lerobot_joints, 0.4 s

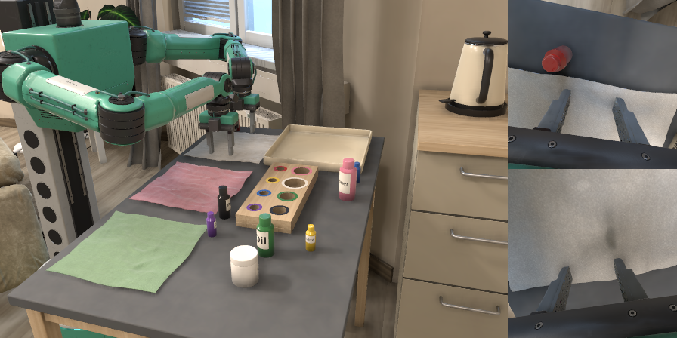R joints 81 10 -89 96 -99 90 -10, 514 68 827, 0 1 -100, 100 10 0, 55. L joints 76 59 -83 119 81 -89 -25, 494 273 831, 0 0 -100, 100 9 0, 55. Torso joints 540. Base. Camera 1170 -1102 1355, -39 83 -41, 91 41 -4
{"right_j1.pos": 80.8, "right_j2.pos": 10.3, "right_j3.pos": -88.7, "right_j4.pos": 96.2, "right_j5.pos": -99.4, "right_j6.pos": 90.1, "right_j7.pos": -9.9, "right_grip.pos": 50, "left_j1.pos": 76.4, "left_j2.pos": 58.8, "left_j3.pos": -83.2, "left_j4.pos": 119.2, "left_j5.pos": 81.3, "left_j6.pos": -89.4, "left_j7.pos": -24.6, "left_grip.pos": 50, "t1.pos": 540.3, "forward.pos": 0.0, "left.pos": 0.0, "turn_left.pos": 0.0}

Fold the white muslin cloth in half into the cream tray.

{"right_j1.pos": 80.4, "right_j2.pos": 10.5, "right_j3.pos": -89.1, "right_j4.pos": 96.2, "right_j5.pos": -99.9, "right_j6.pos": 89.7, "right_j7.pos": -10.0, "right_grip.pos": 50, "left_j1.pos": 75.8, "left_j2.pos": 58.6, "left_j3.pos": -83.5, "left_j4.pos": 118.9, "left_j5.pos": 80.8, "left_j6.pos": -89.0, "left_j7.pos": -24.7, "left_grip.pos": 50, "t1.pos": 540.4, "forward.pos": 0.0, "left.pos": 0.0, "turn_left.pos": 0.0}
